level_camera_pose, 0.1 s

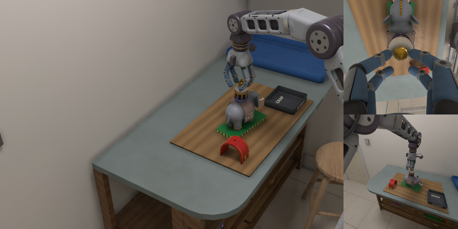R 212 904 1471, 0 100 0, 73 0 -69, 30, tips 18 -23 146, 18 23 147, -18 23 147, -18 -22 147. Base. Camera 1131, -3 58 82, 100 5 0
R553726618500600500573500431030t500500500i500500500m500500500r500500500 B500500500

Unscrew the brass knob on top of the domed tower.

R553726618500600500573500432027t500503500i500497500m500497500r500503500
